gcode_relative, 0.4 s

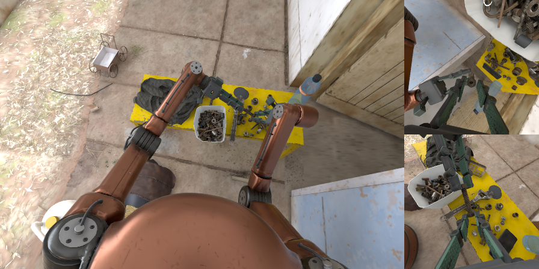R 687 -186 613, 37 37 -85, 91 -35 24, 20. L 716 -95 640, -23 -87 -43, 85 3 -52, 31. Camera 249 8 1421, 36 5 -93, 15 -99 0

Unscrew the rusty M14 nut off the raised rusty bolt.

T1 G91 G1 X0.0 Y0.0 Z0.0 A0.0 B0.0 C0.0 S0.3
T2 G91 G1 X-0.5 Y0.3 Z0.7 A-2.8 B-44.8 C-21.8 S31.4
